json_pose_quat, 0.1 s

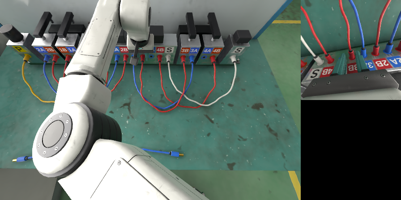R 897 230 102, 24 -1 -97, 2 100 0, 30. Base. Head 0 67. Camera 500 195 542, 39 0 -92, 0 -100 0
{"arm": {"position": [0.897, 0.230, 0.102], "rotation": [0.122, 0.009, 0.992, -0.001], "gripper": 0.030}, "base": [0.000, 0.000, 0.000], "head": [-0.001, 1.171]}

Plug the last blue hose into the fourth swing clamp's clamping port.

{"arm": {"position": [0.865, 0.221, 0.112], "rotation": [0.113, 0.071, 0.991, 0.000]}}
